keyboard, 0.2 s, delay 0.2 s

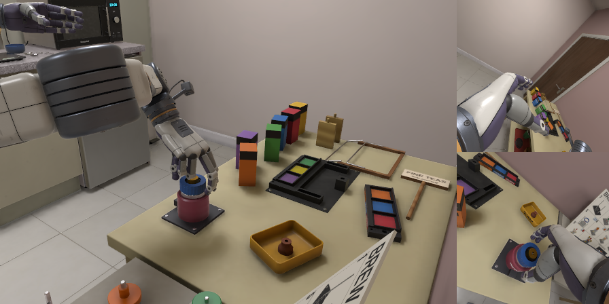R -68 381 678, 0 100 0, 80 0 -59, 78, tips 11 1 124, 25 93 125, 7 94 126, -10 40 62, -21 38 56. L -416 86 969, 93 17 -31, -33 6 -94, 96, tips 15 12 123, 21 -106 124, 4 -106 125, -13 -107 122, -28 -104 102. Camera 471, 1 42 91, 100 -2 0

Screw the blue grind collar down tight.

R> r14 s1 q6 l3 z12 thumb 1 1 0 ring 0 0 1 little -1 0 1
